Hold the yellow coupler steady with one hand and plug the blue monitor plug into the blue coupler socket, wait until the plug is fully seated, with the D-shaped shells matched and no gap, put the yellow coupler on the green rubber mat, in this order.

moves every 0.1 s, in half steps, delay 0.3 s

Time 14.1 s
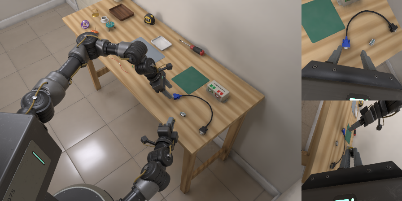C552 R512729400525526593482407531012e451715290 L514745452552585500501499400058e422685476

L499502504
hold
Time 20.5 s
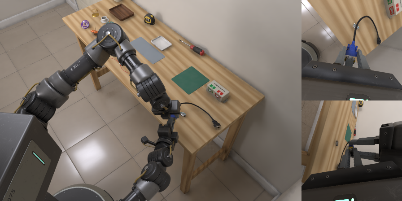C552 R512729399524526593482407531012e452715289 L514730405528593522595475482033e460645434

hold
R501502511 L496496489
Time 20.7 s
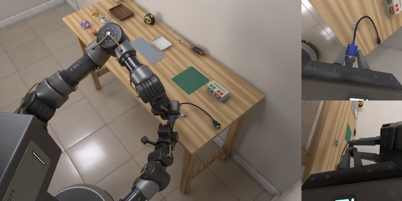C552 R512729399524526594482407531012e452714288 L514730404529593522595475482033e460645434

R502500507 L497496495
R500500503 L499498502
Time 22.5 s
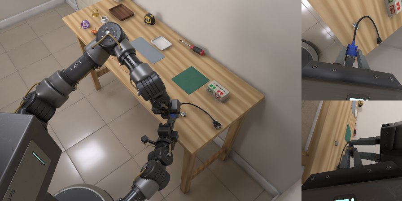C552 R512729400525526593482407531012e452714289 L514730405528594520595475481033e459645436

hold
hold
R496498489500500500503 L502500510
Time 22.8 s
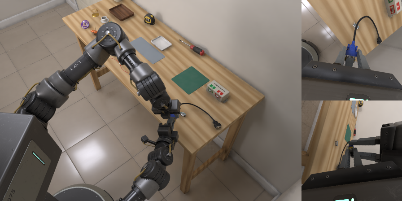C552 R512729400525526593482407531022e452714289 L514730405528594520595475481033e459645436

R490492465 L507500526
R484484438500500500504 L512500551
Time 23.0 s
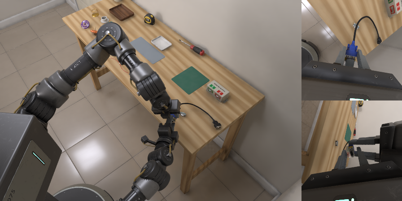C552 R512729400525526593482407531032e452714289 L514730405528594520595475481033e459645436

R479476415 L516500575503500500500
R477474406500500500504 L515502595504500501500
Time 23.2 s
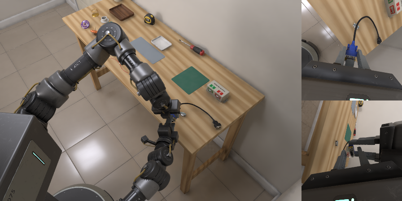C552 R512729399525526593482407531035e453716286 L514730406528594520595475481033e459646437

R475474404e502526403 L513506607509502502500e474512541
R478476417 L511506613510502503500e474508535
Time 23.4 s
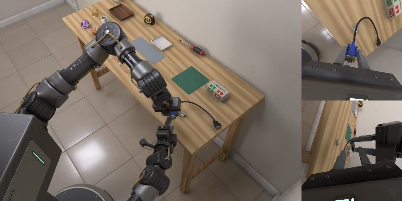C552 R510727392525526593482407531039e453720277 L516730412528594520595476481033e457647441

R483480436 L511506615510502503500
R489488460 L511508615510502503500
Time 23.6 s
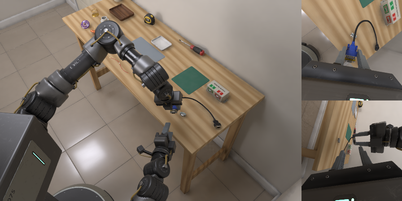C552 R508724383525526593482407531043e453723268 L517731421527594521595477481033e454649445

R496494483 L511508615510502503500
R498498496500500500503 L514510612512504502500
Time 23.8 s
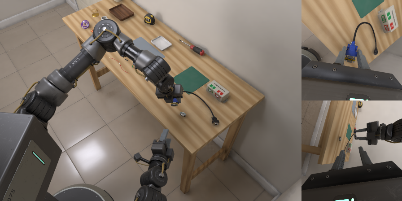C552 R505722375525526593482407531043e453724261 L518732432526593524595479479033e452650448

R500500500500500500500 L515510611513506503500
L520512610515510504500e500538516
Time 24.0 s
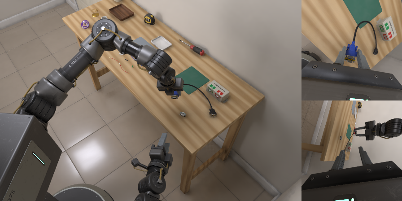C552 R504721371525526593482407531043e453725259 L520732444525593527595481478033e450652451

L527514608515516504500e505544512
L534520603516520506500e512548505
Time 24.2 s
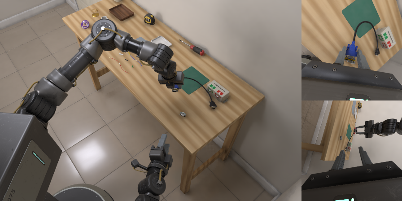C552 R504721371525526593482407531044e453725259 L521734455525592530595482475033e449654453

L542524597517526504500e517550498
L548528584519532505500e527556489
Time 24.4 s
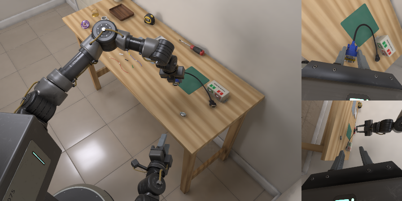C552 R504721371525526593482407531046e453725259 L523735466524591533595485471033e449658454

L549534572519536505500e534552481
L547548557516532506500e534554474
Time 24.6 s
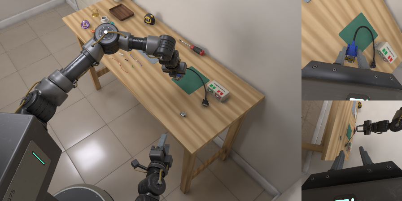C552 R504721371525526593482407531046e453724259 L527737476525590536593489464033e451663454

L540566543513526503500e532558474
L527574527507518501500
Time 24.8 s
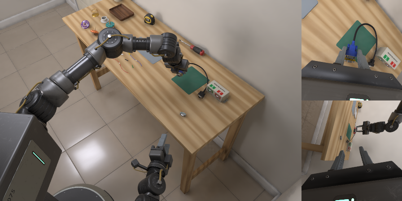C552 R504721371525526593482407531046e453725259 L531740484527588538588494453033e454668452

L514566511503510500500
L504552501
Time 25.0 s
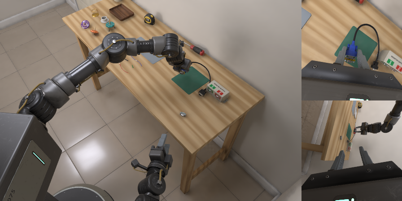C552 R504721371525526593482407531046e453725259 L536745490529587540583498444033e458674449

L501538496
R498498499 L501522496
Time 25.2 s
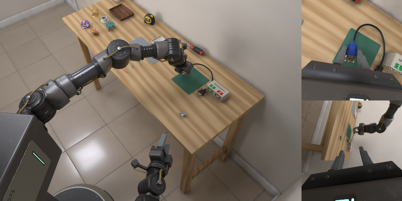C552 R505721371525526593482407531046e453725259 L538752492531586540580500440033e459679448

hold
L501502498
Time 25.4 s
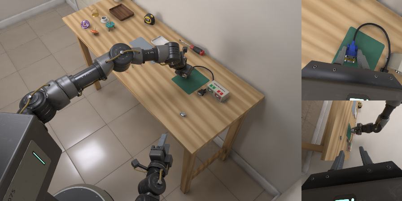C552 R504721371525526593482407531046e453725259 L538757493531586540579500439033e460681448

hold
hold
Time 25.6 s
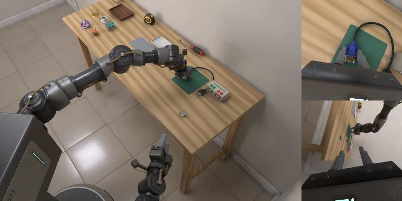C552 R504721371525526593482407531046e453725259 L538759492531586540579500439033e460682447

hold
hold
L498500499500500500515
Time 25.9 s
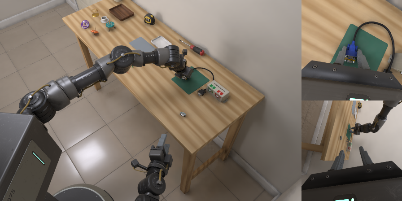C552 R504721371525526593482407531046e453725259 L538759492531586540579500439033e460682447

L498500499500500500513
hold
L500500500
hold
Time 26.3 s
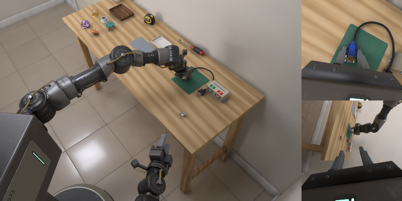C552 R504721371525526593482407531046e453725259 L538759492531586540579500439034e460682447

hold
L497488495500500500503
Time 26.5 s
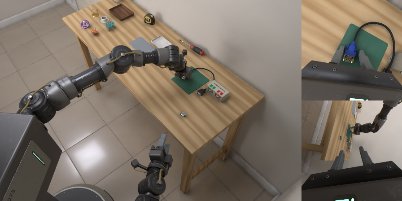C552 R504721371525526593482407531046e453725259 L538759492531586540579500439046e460682447

L492470488
L482444478500500500508
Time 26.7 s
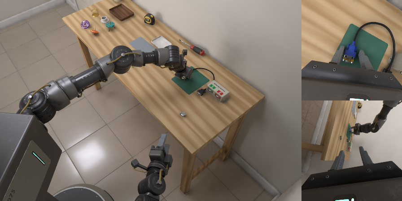C552 R504721371525526593482407531046e453725259 L538759492531586540579500439046e460682447

L474420468
L471406463500500500504
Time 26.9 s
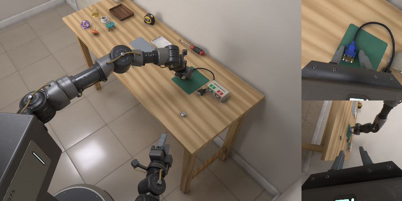C552 R505721371525526593482407531046e453725259 L538757491531586540579500439048e459680449

L471404463
L474418468
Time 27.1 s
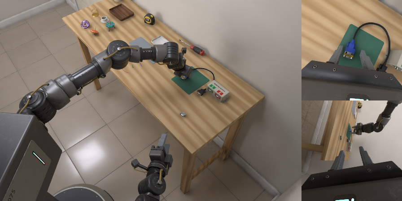C552 R504721371525526593482407531046e453725259 L535750488531586540579499439054e455675453

L479438475
L487462484
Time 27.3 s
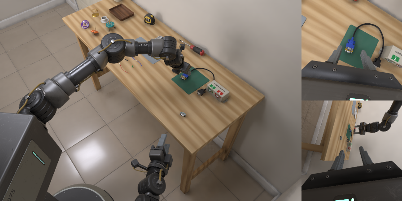C552 R504721371525526593482407531046e453725259 L533741485532586540579499439058e451669456

hold
L498496499500500500503
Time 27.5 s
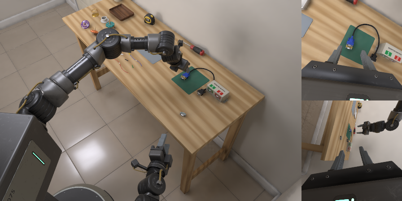C552 R504721371525526593482407531046e453725259 L530734482532586540579499439058e449666457

hold
hold
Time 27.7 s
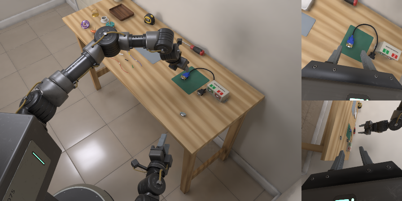C552 R504721371525526593482407531046e453725259 L530732481531586540579499439058e448665457

hold
hold
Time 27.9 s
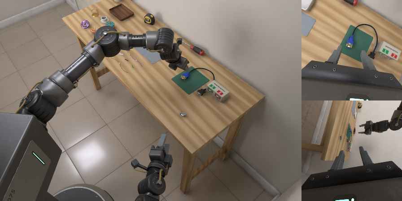C552 R504721371525526593482407531046e453725259 L530732481532586540579499439059e448665458

hold
hold
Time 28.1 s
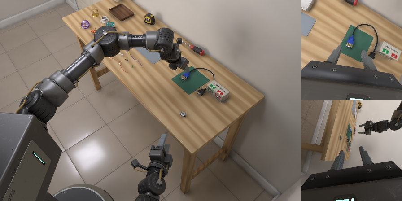C552 R504721371525526593482407531046e453725259 L530732481532586540579499439061e448665458

hold
hold
